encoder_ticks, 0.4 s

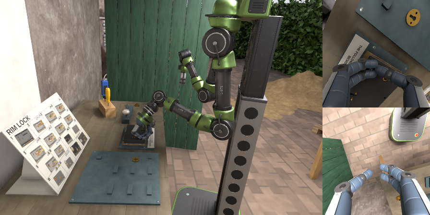R joints 37 0 138 -30 -107 -149, 325 -469 182, -1 0 -100, -8 100 0, 16, tips 0 -17 146, 12 16 147, -12 16 146. L joints -12 -18 125 -41 -80 -124, 406 243 38, 10 11 -99, 67 73 15, 0, tips 0 6 129, 12 -5 131, -12 -5 130. Torso joints 669. Base. Camera 65 1178 616, 23 -90 -37, -96 -27 6
2465,2053,3614,1702,833,358,16,0,-17,146,12,16,147,-12,16,146,1914,1848,3469,1585,1135,641,0,0,6,129,12,-5,131,-12,-5,130,669,0,0,2048

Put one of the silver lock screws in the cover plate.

2465,2053,3614,1702,833,358,16,0,-17,146,12,16,147,-12,15,146,1914,1847,3465,1585,1138,644,0,0,6,129,12,-5,130,-12,-6,130,669,0,0,2048
